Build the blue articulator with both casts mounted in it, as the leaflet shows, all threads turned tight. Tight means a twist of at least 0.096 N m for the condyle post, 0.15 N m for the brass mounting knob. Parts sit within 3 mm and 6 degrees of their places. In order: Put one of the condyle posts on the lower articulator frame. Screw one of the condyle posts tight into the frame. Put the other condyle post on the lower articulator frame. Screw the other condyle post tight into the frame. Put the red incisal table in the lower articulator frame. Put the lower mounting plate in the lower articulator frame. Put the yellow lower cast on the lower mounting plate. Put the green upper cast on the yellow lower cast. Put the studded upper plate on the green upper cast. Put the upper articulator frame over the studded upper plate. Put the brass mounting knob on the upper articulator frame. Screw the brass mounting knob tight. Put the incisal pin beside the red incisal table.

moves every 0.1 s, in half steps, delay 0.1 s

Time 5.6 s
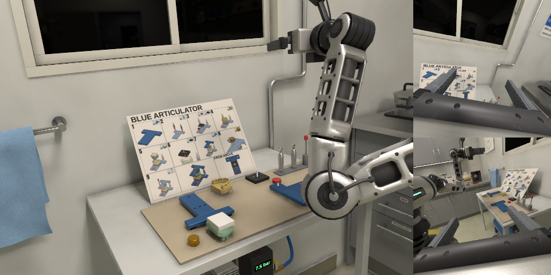C516 R683552466403515480479494598110e753600435 L552505454478508597597503522110e549568381

hold
B505500503
B516500510
B532501520
B545501528
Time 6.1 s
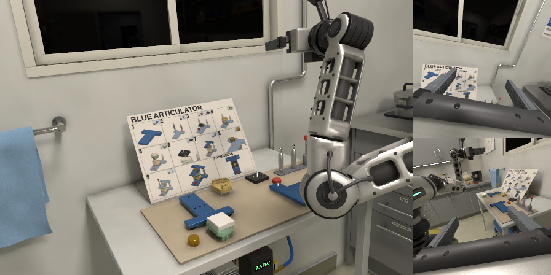C516 R679552472404515477476494597110e750600444 L549505456475508596597503525110e547568384

L496502505 B554501533
B557502535
L499500498 B554502533
R497500499 B545501528
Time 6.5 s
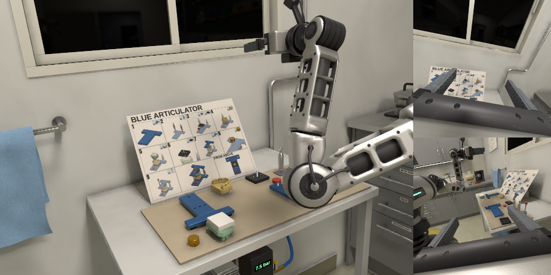C516 R665552493406515469467494594110e740600467 L537505466466508594594503534110e543568391

B532501520
B517500511
R502498496 L503498498
L503498498
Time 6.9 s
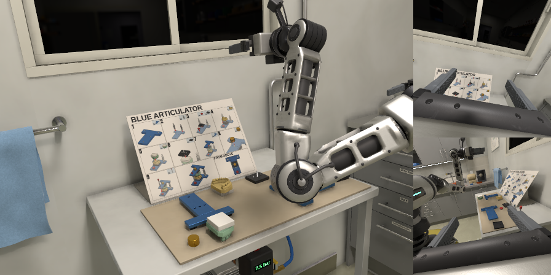C516 R656552504408515463462494592110e731600486 L530505470462508592592503538110e539568398

hold
hold
hold
hold
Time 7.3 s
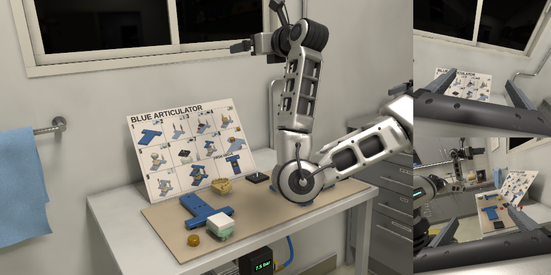C516 R657552503408515464463494593110e731600485 L530505470462508592592503538110e539568397

L501502502500500500460
L505516513495498498460
L513534527488498495460
L522556543482496492468
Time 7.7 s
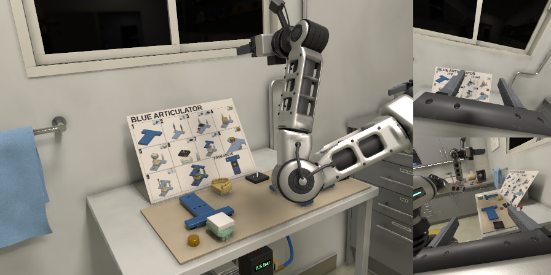C516 R657552503408515464463494593110e731600485 L532508473461512591592503539065e539567397

L527572556477494488500
L529580564473492485500
L530580561472494486500
L525572548474494487500e485426490
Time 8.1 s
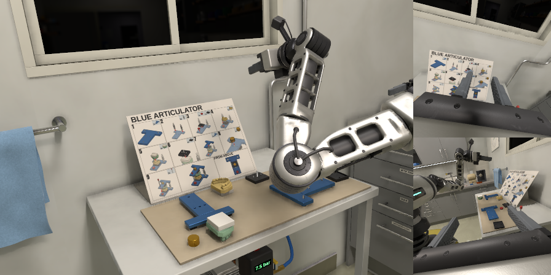C516 R657552503408515464463494593110e731600485 L538525486459533585590502543042e536556393

L518560536478494485500e489466525
L516552532479494487500e492508564
L520562539473494485500e497522589
L526580547466492480500e505522603
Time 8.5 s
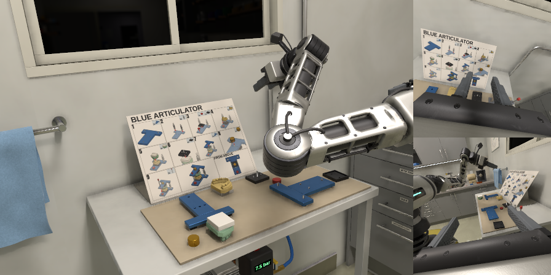C516 R657552503408515464463494593110e731600485 L541538494459552575588501547042e534554404

L531588551461490476500e512518608
L531590551459488475500e513502598
L532592549458488473500e512486578
L532592544458488471500e513476568
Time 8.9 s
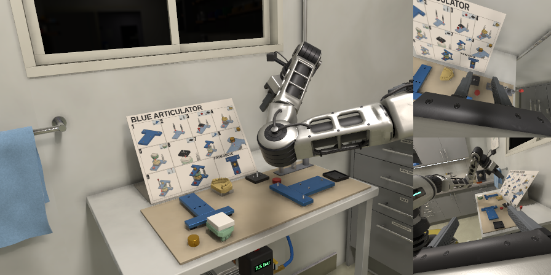C516 R657552503408515464463494593110e731600485 L548557505466578552584500555042e537555424

L531594542456488467500e515478560
L531594542456488467500e521476566
L532590542458488466500e527482569
L531586540460488465500e535494570
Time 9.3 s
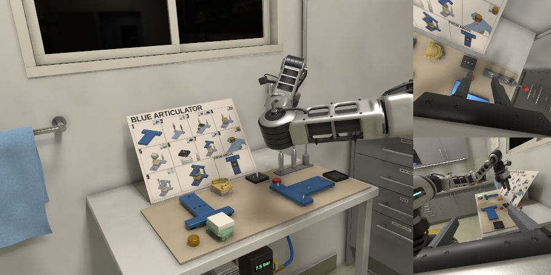C516 R657552503408515464463494593110e731600485 L554575513481595525579500561042e540551435

L527572533466490471500e537502562
L520554523475492480500
L511532512487494489500
L503512505495498496500
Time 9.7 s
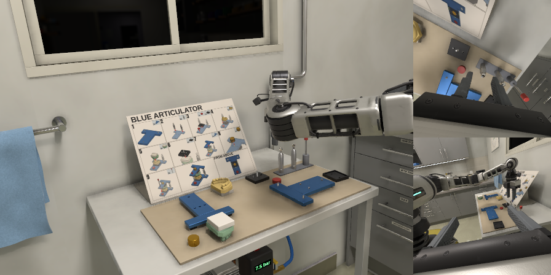C516 R657552503408515464463494593110e731600485 L559589519500600500574500567042e548551450

hold
L500500500500500500500
L500500500
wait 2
L502514499
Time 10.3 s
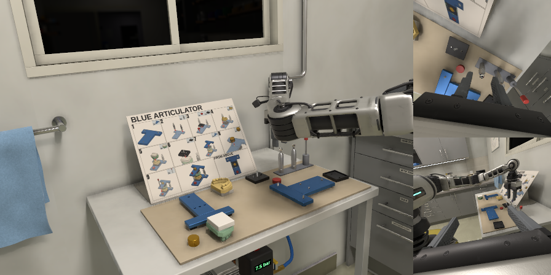C516 R657552503408515464463494593110e731600485 L559590519500600500574500567042e548551450

L503530498
L503544496500498500500
L503550496
L501552497
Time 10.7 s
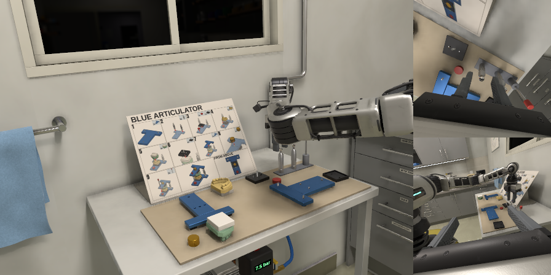C516 R657552503408515464463494593110e731600485 L560597519500600500573500568042e548555449

L500548500
L501536502
L503524501
L500510500
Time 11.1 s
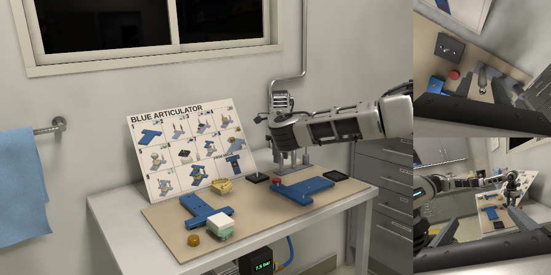C516 R657552503408515464463494593110e731600485 L560605519500600500573500568042e549558448

hold
hold
L500500500
L500500500500500500460
L500500500500500500460
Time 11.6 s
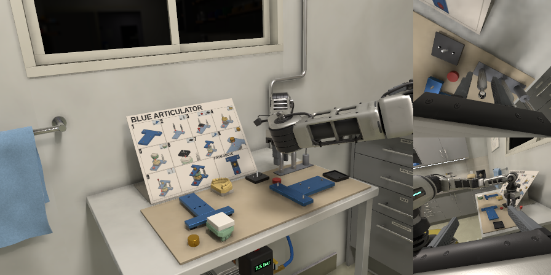C516 R657552503408515464463494593110e731600485 L560606519500600500573500568042e549559448

L500500500500500500460
hold
L500498500
L500482500
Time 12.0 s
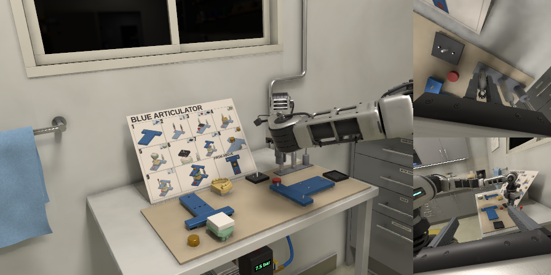C516 R657552503408515464463494593110e731600485 L560606519500600500573500568017e549559448

L500466500
L500458500
L500462500
L500476500
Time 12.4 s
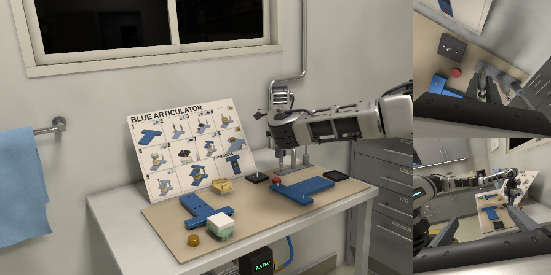C516 R657552503408515464463494593110e731600485 L560599519500600500573500568017e548556448

hold
hold
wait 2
L501494481500498500500
L502488458500494500500
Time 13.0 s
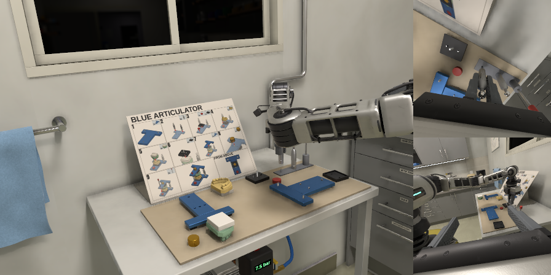C516 R657552503408515464463494593110e731600485 L560598518500600500573500568017e547555447

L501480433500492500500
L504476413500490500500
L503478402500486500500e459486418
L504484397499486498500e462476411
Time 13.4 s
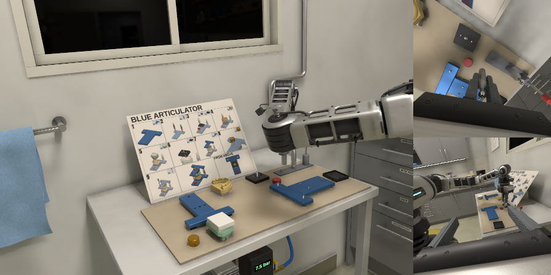C516 R657552503408515464463494593110e731600485 L561593503499600501569500573017e539554433

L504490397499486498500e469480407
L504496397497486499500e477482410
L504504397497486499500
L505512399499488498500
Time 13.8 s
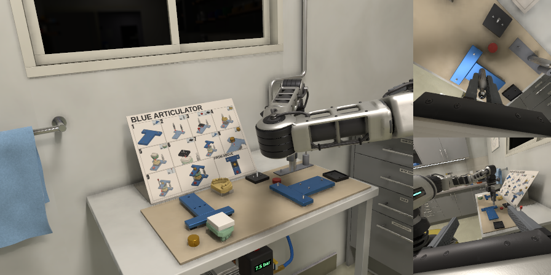C516 R657552503408515464463494593110e731600485 L561592481499600501561500580017e534550412

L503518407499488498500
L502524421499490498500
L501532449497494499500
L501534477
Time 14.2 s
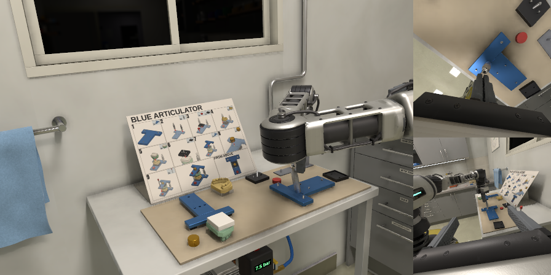C516 R657552503408515464463494593110e731600485 L562595464500600501555499584000e534546397

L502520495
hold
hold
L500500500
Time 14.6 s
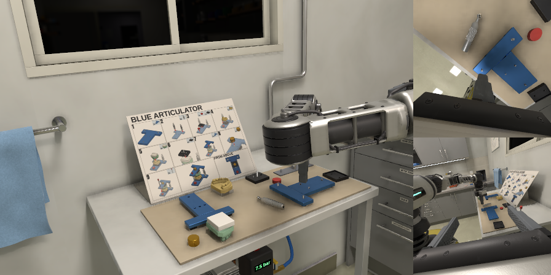C516 R657552503408515464463494593110e731600485 L562600461500600500554500584000e534546395

hold
L500498500500500500538
L500486500
L500468500
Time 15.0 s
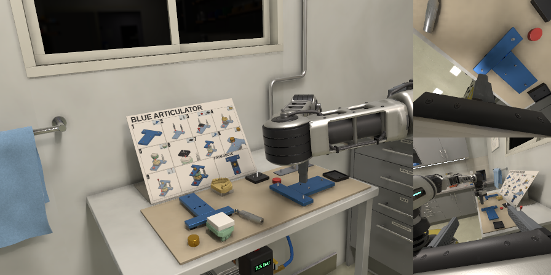C516 R657552503408515464463494593110e731600485 L562599461500600500554500584015e534546395

L500446500
L500428500
L500434500
L500452500
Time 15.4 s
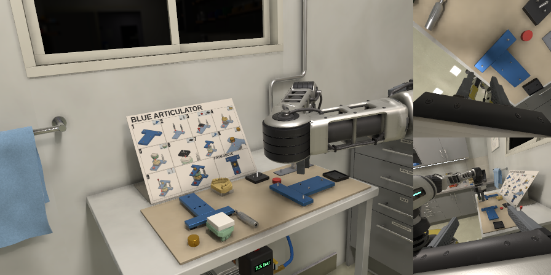C516 R657552503408515464463494593110e731600485 L562587461500600500554500584038e534544396

L500474500
hold
hold
hold
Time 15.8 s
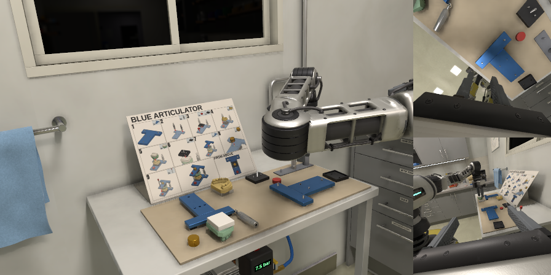C516 R657552503408515464463494593110e731600485 L562582461500600500554500584038e533544397

hold
L481504495498506497505
L460510486496512493500
L434516477492518490500
L418522472489524488500
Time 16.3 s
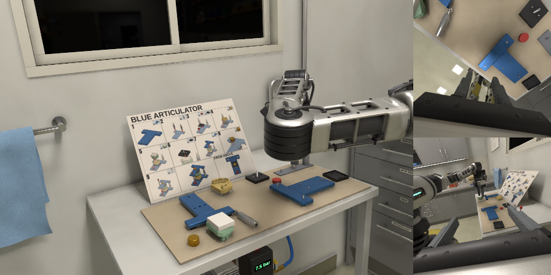C516 R657552503408515464463494593110e731600485 L554584458504600497560500580043e534543391

L410530470488528486500
L409536468489528488500
L411542467489526488500
L412548469487526489500
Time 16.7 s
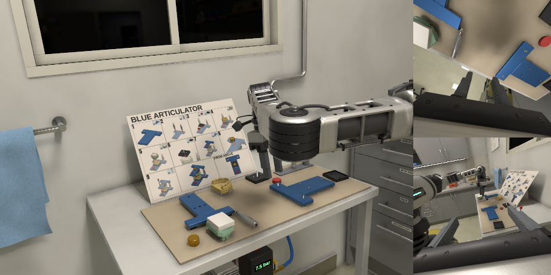C516 R657552503408515464463494593110e731600485 L535591452513598486575499566043e535542388

L415552472486526492500
L424552474487524493500
L440542479491518496500
L458530487494512497500
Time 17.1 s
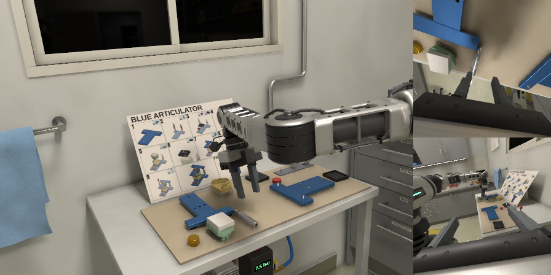C516 R657552503408515464463494593110e731600485 L519602446516596475585500553043e534545392

L478516494497508499500
hold
hold
hold
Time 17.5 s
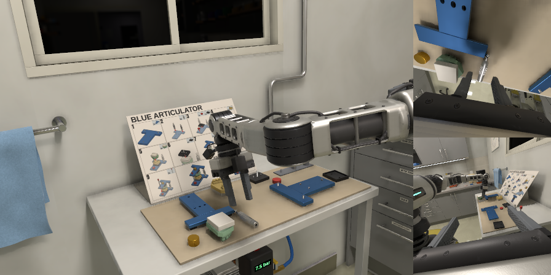C516 R657552503408515464463494593110e731600485 L516604445516595474587500550043e534546393

hold
hold
L503516498
L505532497
L506544494497500499500
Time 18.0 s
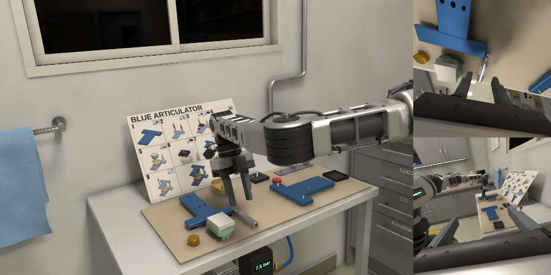C516 R657552503408515464463494593110e731600485 L516606445515595474586500550043e534547393

L506548494
L504540495
L503526496
L501514497
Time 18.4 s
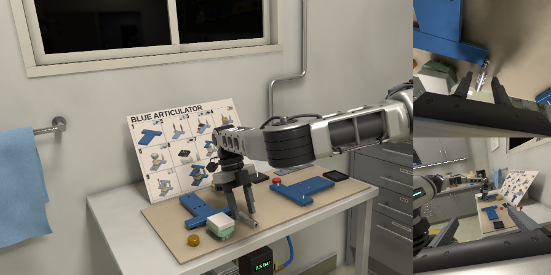C516 R657552503408515464463494593110e731600485 L517615444516595472586500550043e534548393

hold
L500500500
hold
L500500500500500500460
L500500500500500500460
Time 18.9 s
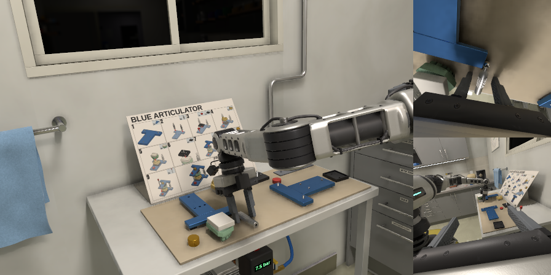C516 R657552503408515464463494593110e731600485 L518616444516595473586500550043e534548393

L500500500500500500462
hold
L500498500
L500482500
L500466500
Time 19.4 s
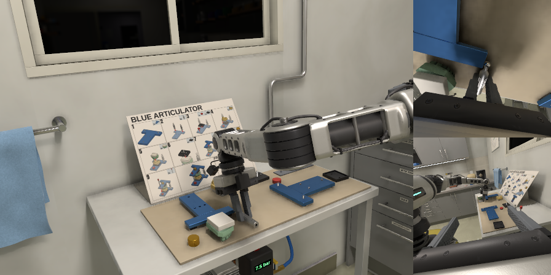C516 R657552503408515464463494593110e731600485 L518615444516595472586500550017e534548393

L500458500
L501462502
L500478500
L500492500
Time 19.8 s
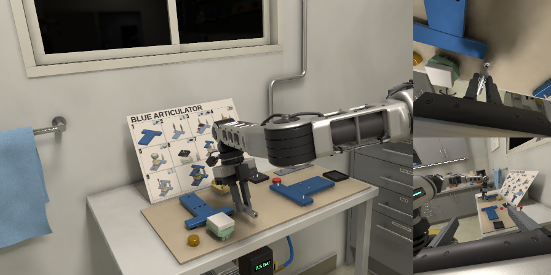C516 R657552503408515464463494593110e731600485 L518608444516595473586500550017e534546392

hold
hold
hold
L507496505509506504500
L517492509520514507500
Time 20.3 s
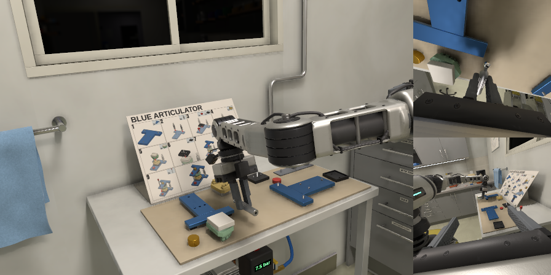C516 R657552503408515464463494593110e731600485 L518607444516595473586500550017e534546392

L528484514534522511500
L537480521542530513500
L542478522545532516500
L545478523547534515500e532454430
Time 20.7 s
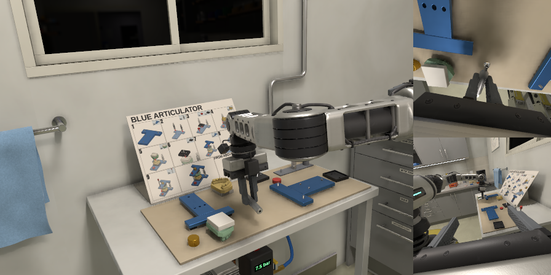C516 R657552503408515464463494593110e731600485 L523604447505600493593498536017e537539381

L546478525550534511500e537460431
L549480526551534506500e540464436
L550482525552534503500e541472443
L550482525551534501500
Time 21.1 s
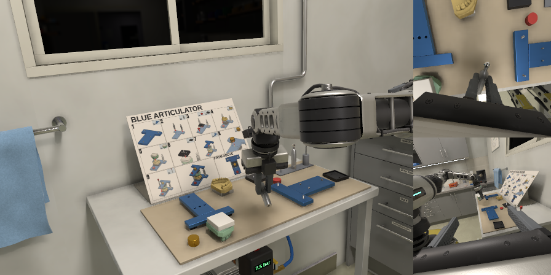C516 R657552503408515464463494593110e731600485 L533600452499596528599498511017e544530367

L549482523551534497500
L553484521550534495500
L553484521551532492500
L555486520550532488500
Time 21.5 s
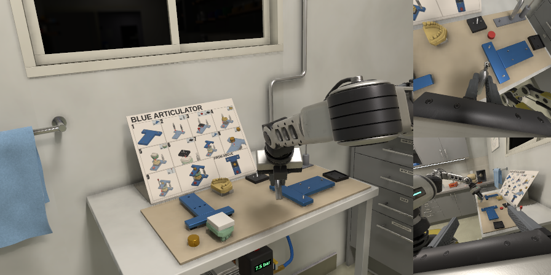C516 R657552503408515464463494593110e731600485 L546596457514576563598498482017e553529356

L554490518549534484500
Re500502500 L554490515548536483500e512584484
L553492514545534482500e508582493
L550496511540528485500
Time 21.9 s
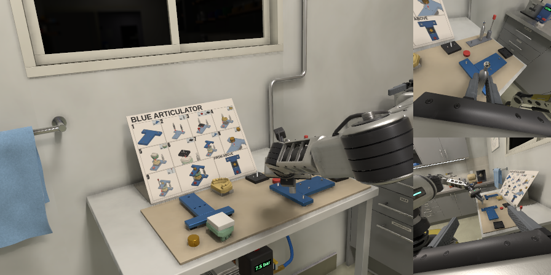C516 R657552503408515464463494593110e731600485 L556594461535551578592497460017e555541352

L532512508525518491500
L513526502511508496500
L504522500504504500500
hold
